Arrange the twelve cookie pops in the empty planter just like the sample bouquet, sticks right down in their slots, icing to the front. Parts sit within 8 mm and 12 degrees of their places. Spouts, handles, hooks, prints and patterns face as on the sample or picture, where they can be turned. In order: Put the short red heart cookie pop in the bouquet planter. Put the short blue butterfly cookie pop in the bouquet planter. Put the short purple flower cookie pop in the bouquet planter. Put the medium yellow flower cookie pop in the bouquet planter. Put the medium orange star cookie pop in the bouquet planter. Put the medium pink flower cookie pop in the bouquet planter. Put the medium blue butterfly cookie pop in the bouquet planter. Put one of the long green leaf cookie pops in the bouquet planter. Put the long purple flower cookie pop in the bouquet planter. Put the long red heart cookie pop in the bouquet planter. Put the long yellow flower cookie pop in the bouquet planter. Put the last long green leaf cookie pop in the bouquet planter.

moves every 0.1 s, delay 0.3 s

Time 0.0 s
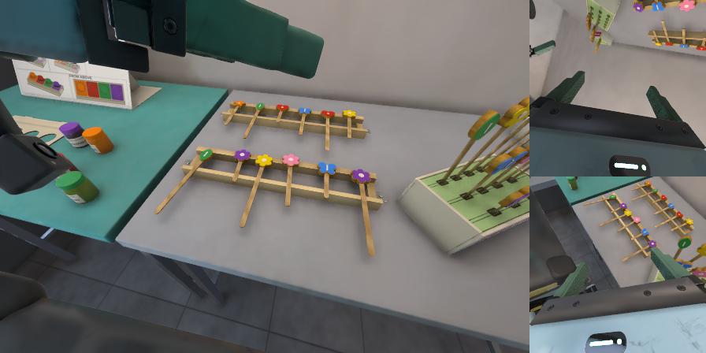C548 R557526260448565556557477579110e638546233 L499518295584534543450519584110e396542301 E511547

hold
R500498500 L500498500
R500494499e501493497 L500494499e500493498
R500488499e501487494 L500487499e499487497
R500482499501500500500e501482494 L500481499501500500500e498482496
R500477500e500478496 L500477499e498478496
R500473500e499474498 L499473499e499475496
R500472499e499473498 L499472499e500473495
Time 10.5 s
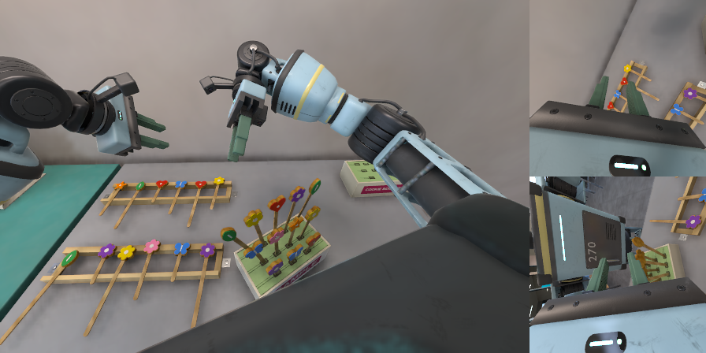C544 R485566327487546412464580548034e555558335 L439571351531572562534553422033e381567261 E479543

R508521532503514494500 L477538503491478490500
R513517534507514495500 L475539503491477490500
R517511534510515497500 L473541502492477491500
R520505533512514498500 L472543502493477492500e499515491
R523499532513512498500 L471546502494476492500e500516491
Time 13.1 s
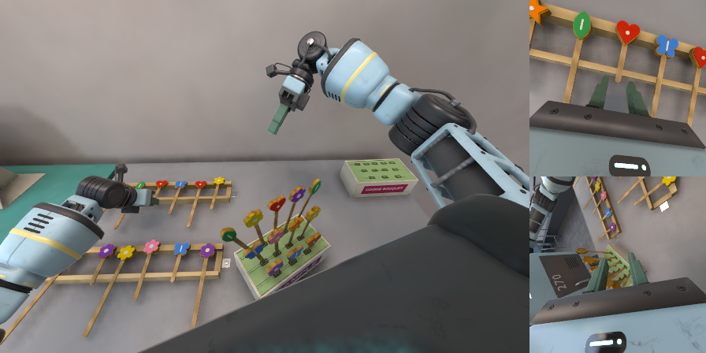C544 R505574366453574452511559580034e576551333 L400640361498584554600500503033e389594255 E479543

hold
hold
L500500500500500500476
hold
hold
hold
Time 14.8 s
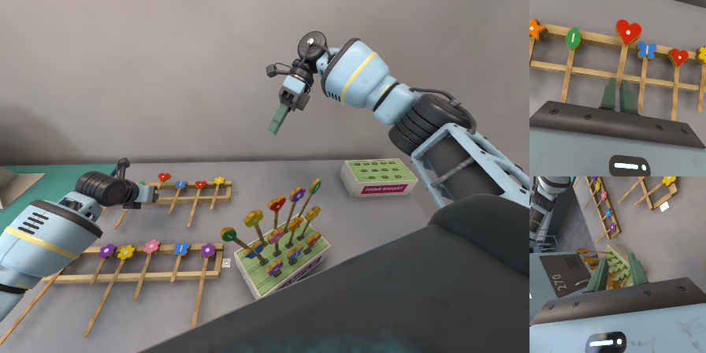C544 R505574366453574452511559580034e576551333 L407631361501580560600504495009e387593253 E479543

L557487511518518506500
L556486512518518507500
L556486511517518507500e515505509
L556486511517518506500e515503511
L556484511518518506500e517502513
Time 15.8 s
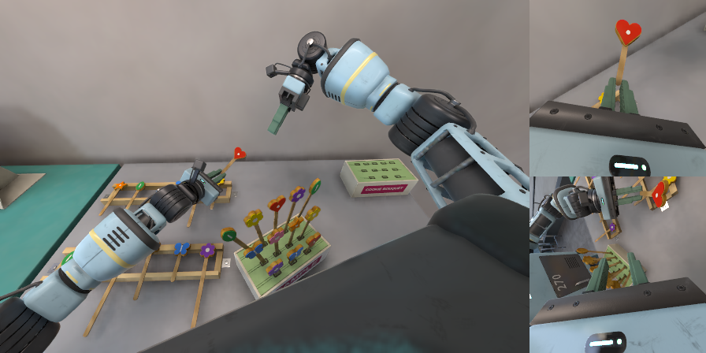C544 R504574366453574452511559580034e576551333 L470613373541530586571549449009e403599262 E479543

L519490502504504501500
L509494501
L503497500
L500499500500500500500
hold
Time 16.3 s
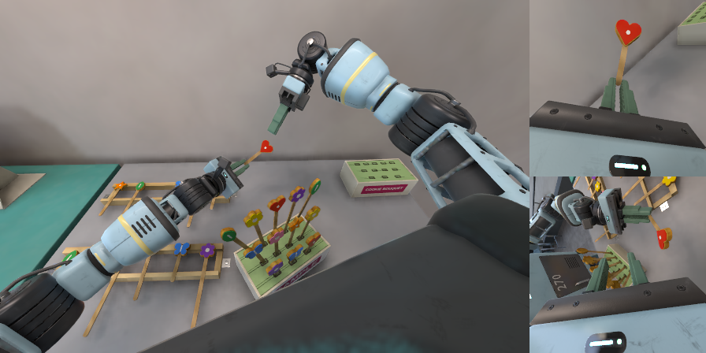C544 R504574366453574452511559580034e576551333 L485607375552521583561559447009e408596268 E479543

hold
hold
R501502503 L499498496
R501506507 L499495492
R500510512 L499492488
R499513515 L499489485
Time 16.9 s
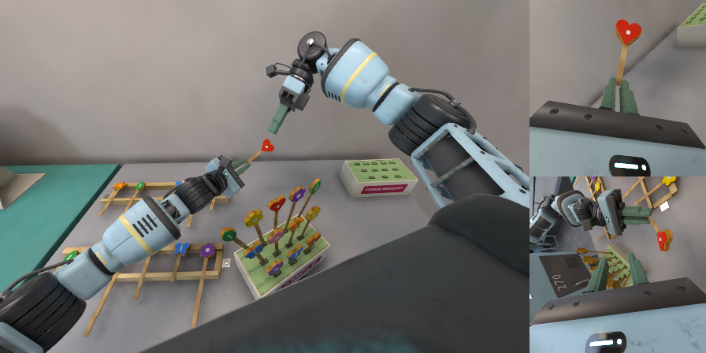C544 R505574367453574452511559580034e575551333 L486606374552521583561559447009e408596268 E479543

R498515513 L499488485
R496517509 L499490486
R493520502 L500494490
R490521494 L500497495
R490517491
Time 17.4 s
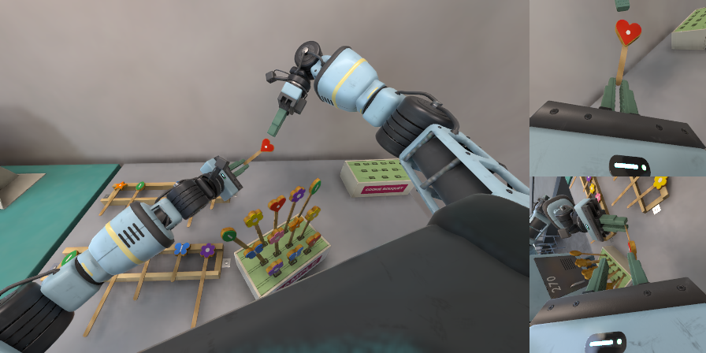C544 R504581372453574451511560579034e570552334 L485601367552521583561559447009e405597265 E479543

R492513493501501500474 L500499500
R496507496
R499502498500500500500
hold
hold
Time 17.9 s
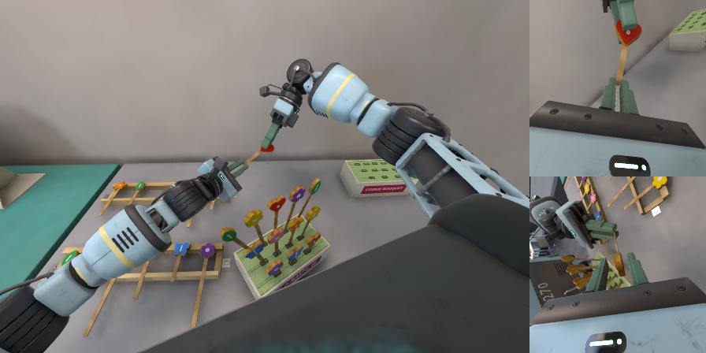C544 R500590370453574452512559580020e570557334 L485600365552521583561559447009e404598264 E479543

hold
L500500500500500500512
hold
hold
hold
L500500500500500500511
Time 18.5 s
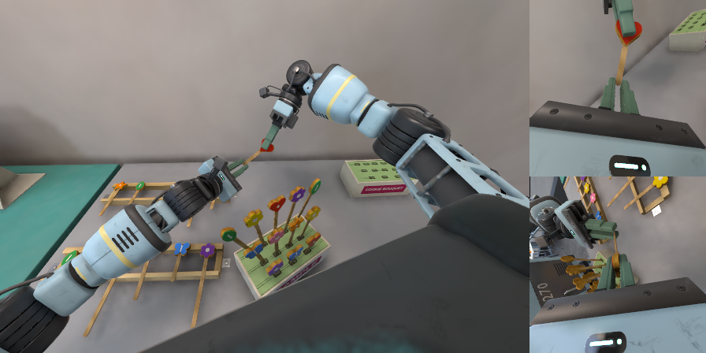C544 R499590370453574452512559580009e570557334 L485600365552521583561559447018e404598264 E479543

R503497502 L498500497
R508495504 L495500494
R519497505501499498500 L489501488499499500500
R531503504503498496500 L485503483497497499500
R543510503505497494500 L482507480493494498500
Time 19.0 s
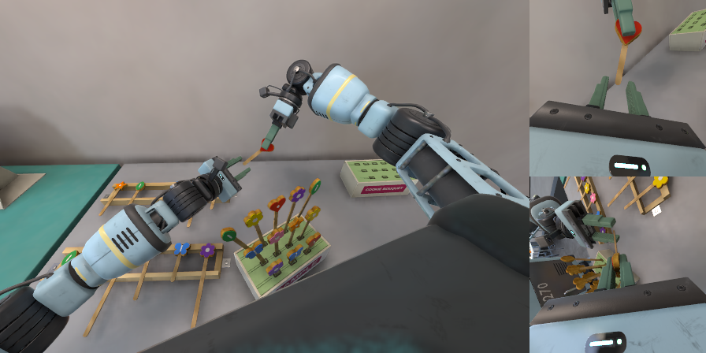C544 R500589370453574452512559580009e571556334 L484600364552521583561559447032e402598262 E479543

R551515501506495492500e533497492 L481510478489491498500
R554518500508494491500e535497490 L478513476486488497500
R554518499508494491500e534499488 L476516474485487497500
R554516499508495491500 L476517471484486497500
R555516500508495491500 L477519470484485496500
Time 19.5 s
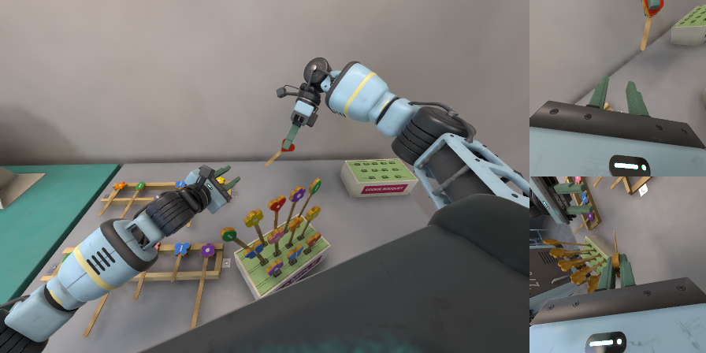C544 R518592372462581455512552584009e581555332 L476602356545528585567552447032e397602255 E479543

R556513501508494491500 L479518469484486496500
R556510502507494491500 L479517469484486496500e493504488
R556507502507495491500 L480516467483486496500e494502489
R556505503508495491500 L480516466483486497500
R557500504509494491500 L482514465484485497500
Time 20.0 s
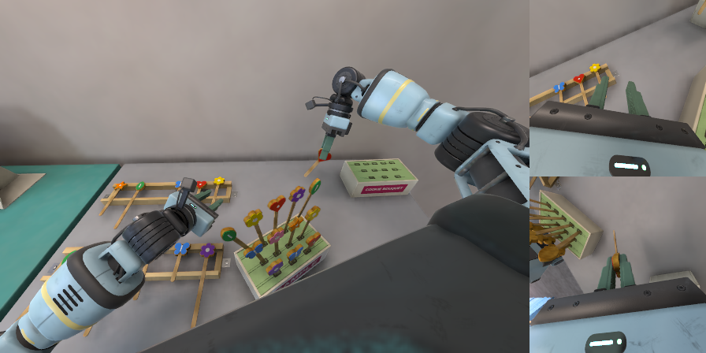C544 R551601372482593467510535593009e602555323 L462612338524553581584531455032e393607244 E479543

R556499504508494490500 L483516464483485496500
R556496506508495490500 L483514464483486496500
R556495507508495491500 L484513463483486497500
R556494507508495491500 L485514463483486497500
R556494507508494490500 L485514463484486496500
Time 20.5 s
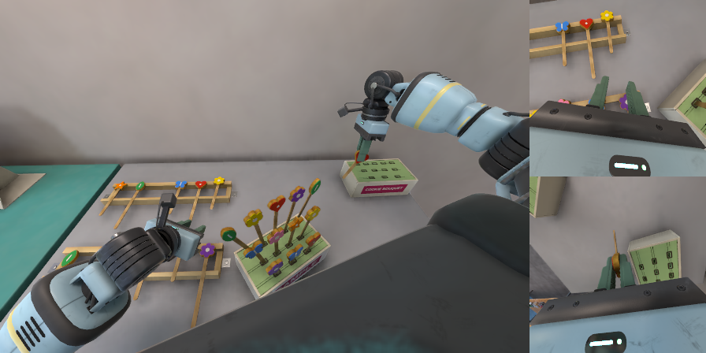C544 R579602373499598479505521598009e613553316 L453620321510573568595514471032e392610239 E479543

R555495508508494490500 L486513465485486496500
R553498508507495491500 L488513469486488497500
R546503507506497494500 L491514476489491498500
R537508506504498496500 L493515483493494499500
R524508504 L496512491
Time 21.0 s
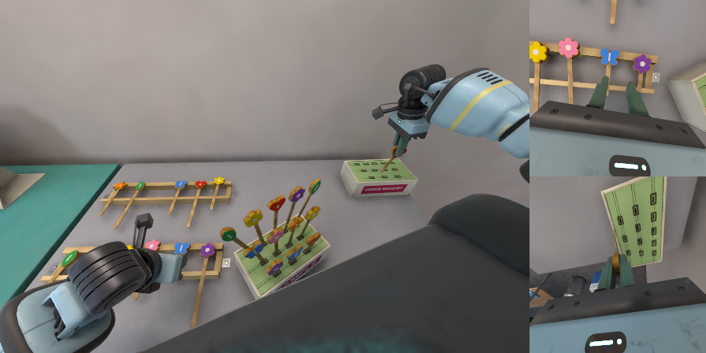C544 R613599378519598497496504600009e623552305 L444627299500591542600502497032e391613231 E479543

R513506502 L499509498
R506503501 L500505501
hold
hold
R499500500
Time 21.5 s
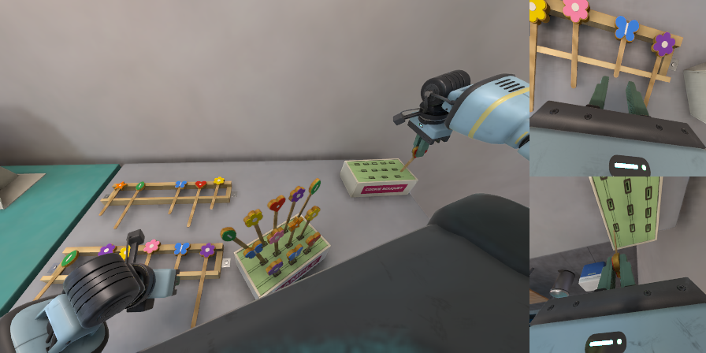C544 R627603380524597501494500600009e625552303 L441634293499594534600500504032e390614226 E479543

hold
hold
hold
R499500500
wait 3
R500502501
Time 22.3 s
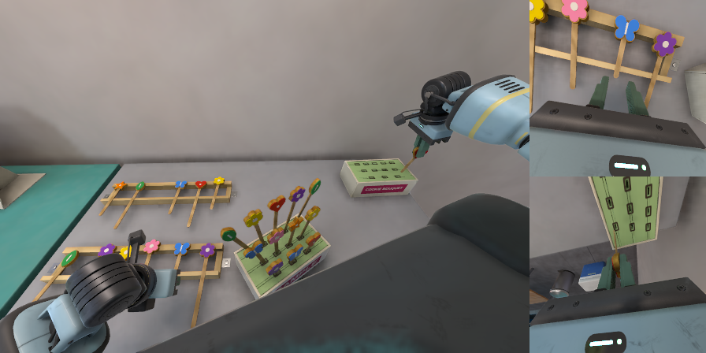C544 R627603380524597502494500600009e625552303 L441634293498594534600500504032e390614226 E479543

R500504501 L500501500
R500505501
R501505501 L499501500
R501506501
R500506501 L500501500
R500506501 L500501500
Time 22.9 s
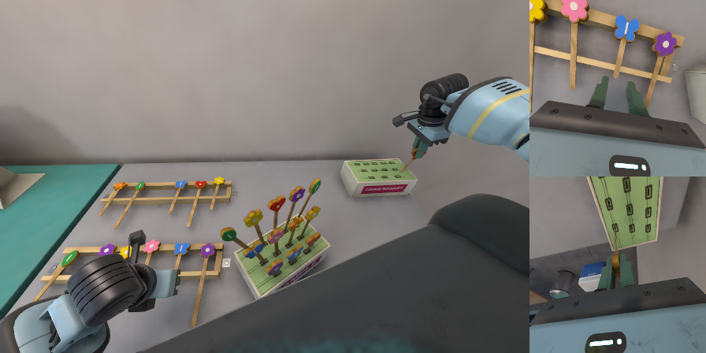C544 R627605381524597502494500600009e625553303 L441634293498594534600500504032e390614226 E479543

R501505501 L500501500
R501505501
R500506501 L499502500
R499506500 L499503500
R499506500 L499504500
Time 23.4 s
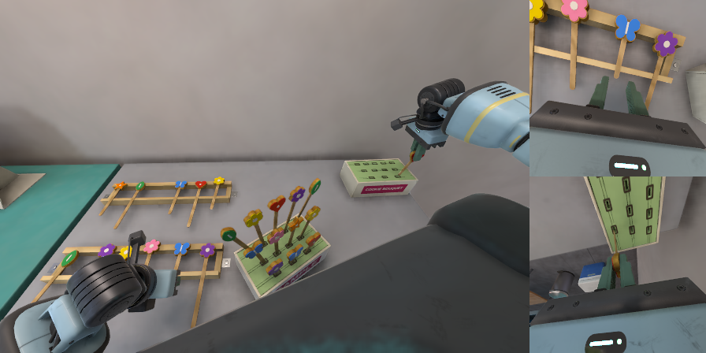C544 R628608381524597502494500600009e624554304 L441635293499594534600500504032e390614226 E479543

R499505500 L499503500
R499506500 L499503500
R499506500 L499503500
R499506500 L500504500
R499505499 L500503500
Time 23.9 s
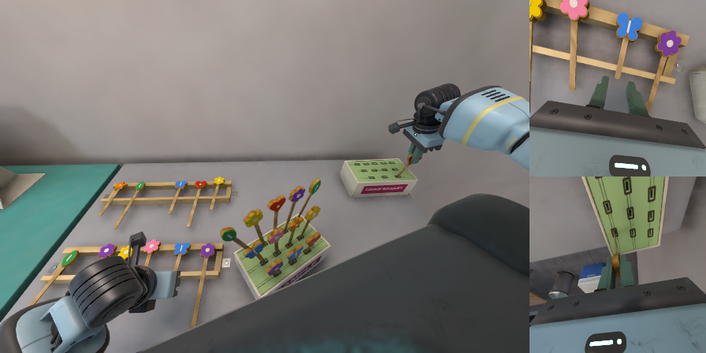C544 R627611381524597502494500600009e624554304 L440636293498594534600500504032e390614225 E479543

R499506499e500497500 L500503501
R499506500 L500503501
R499505500 L500503501
R499506499 L500504501
R499506500 L500503501
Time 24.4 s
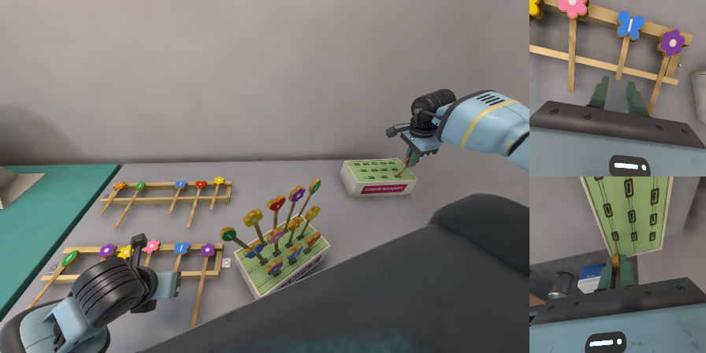C544 R627614381524597502494500600009e624554304 L440638294498594534600500504032e390614224 E479543

R499506499 L500503501
R499505499 L500503501
R499505499 L500503501
R499506500 L500503501
R499506500 L500503501
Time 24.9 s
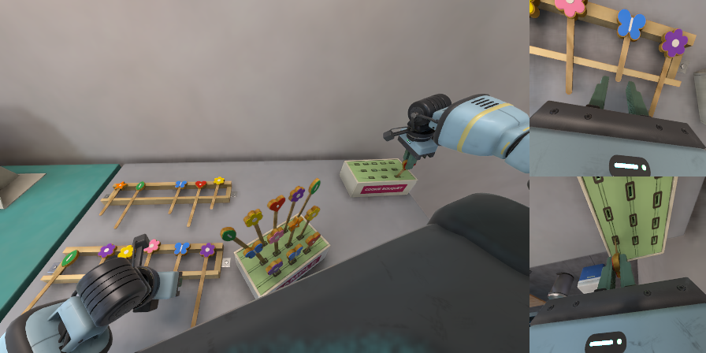C544 R626617381524597502494500600009e624555304 L440640294499594534600500504032e390615223 E479543

hold
R500501499
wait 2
R500501500500500500525 L499500500500500500477
hold
L500500500
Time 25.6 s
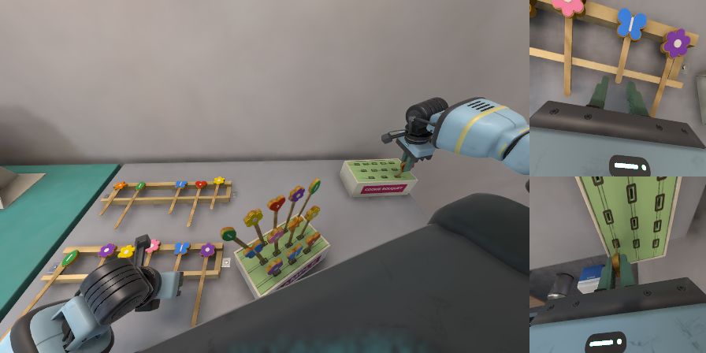C544 R626619381524597502494500600009e624555305 L440641295499594534600500504032e390615223 E479543

R500500500
hold
hold
R499497500 L500498500
R498493500 L500495500
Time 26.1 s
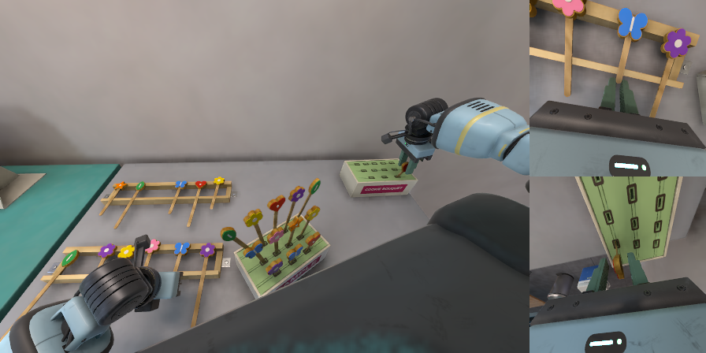C544 R626620381524597502494500600034e624556304 L440641295499594534600500504009e390615223 E479543

R494486499 L501490501
R487478497499500501500 L502484503e498496512
R476476495498501502500 L504480509503503501500
R461481492495503505500 L507479518506507502500
R450488489493505508500 L511480528509509503500
R445494487492505509500 L515483536512511505500
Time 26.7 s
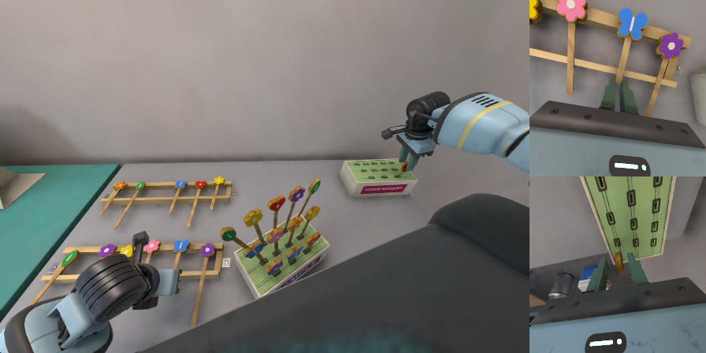C544 R623614380524597502494500600034e624554304 L440637295499594535600500504009e390614226 E479543

R444497486491505509500 L518486540513513505500
R443497487491506509500 L518488542513514505500
R443497488492506509500e485499515 L518490543513514505500
R443495489492505510500e484498515 L519491542514514505500
R443491491492505510500 L519490541514514505500
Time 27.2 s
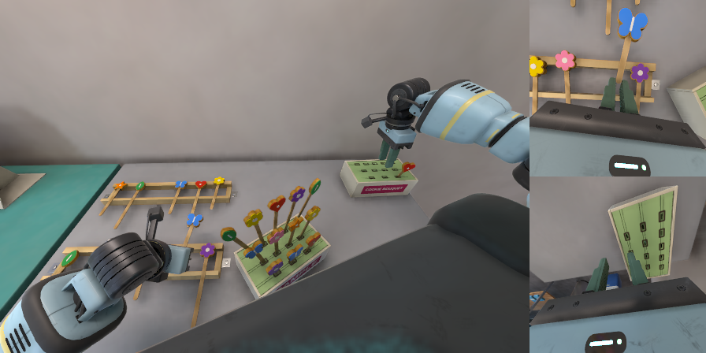C544 R597607374511599488501512599034e620554309 L447627311500586551599508486009e393611238 E479543

R443489492492506510500 L520490541514514505500
R444486494491506509500 L520491542514514504500
R445482496491505509500 L521490541514514504500
R445479497492505510500 L521489540513513505500
R447477498492506510500 L521489540513513505500
